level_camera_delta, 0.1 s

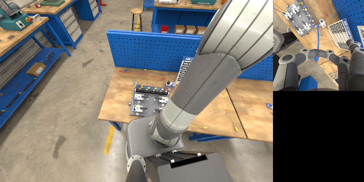R 405 254 490, -4 100 4, 68 0 73, 0, tips 0 -13 159, 30 92 177, 0 6 161, -30 92 177. Base. Camera 890, 0 85 52, 100 0 0

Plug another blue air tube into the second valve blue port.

R493498507501500500501t500513491i500502499m500479485r500502499 B500500500
